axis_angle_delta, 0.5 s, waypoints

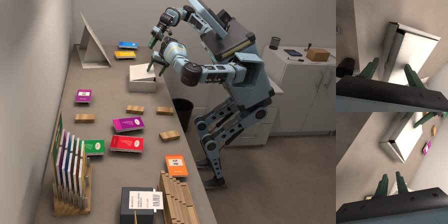R 535 -217 172, 50 40 -77, 42 66 62, 22. L 534 18 99, 34 -14 -93, 94 -1 35, 71. Base. Camera 814 1677 882, -20 -82 -53, -98 17 10

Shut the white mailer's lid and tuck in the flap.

right position: -0.1 -0.6 0.4; rotation: -0.68 -0.08 0.73 9.5
left position: -0.2 0.0 -2.6; rotation: 0.03 0.97 0.24 0.3; gripper: 7.0
base: 0.0 0.0 0.0
